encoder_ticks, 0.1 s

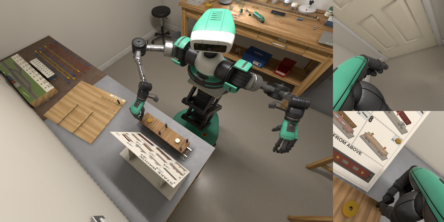R joints 116 52 -108 111 62 -61 69, 569 -158 955, 5 3 -100, 100 0 5, 0, tips 16 36 123, 17 55 126, 7 45 63, -10 43 56, -22 42 51. L joints 136 138 -86 131 78 -94 12, 240 539 1029, 0 0 -100, -90 -43 1, 96, tips 15 12 123, 21 -106 124, 4 -106 125, -13 -107 122, -28 -104 102. Torso joints 218. Base. Camera 824 348 1826, -39 -39 -84, -65 76 -5
3371,2641,814,3307,2756,1352,2828,0,16,36,123,17,55,126,7,45,63,-10,43,56,-22,42,51,3591,3622,1071,3538,2931,981,2189,96,15,12,123,21,-106,124,4,-106,125,-13,-107,122,-28,-104,102,218,0,0,2048

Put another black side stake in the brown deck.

3365,2643,813,3307,2749,1360,2826,0,18,47,120,18,43,121,7,45,63,-10,43,56,-21,42,51,3591,3622,1071,3538,2931,982,2189,96,15,12,123,21,-106,124,4,-106,125,-13,-107,122,-28,-104,102,218,0,0,2048
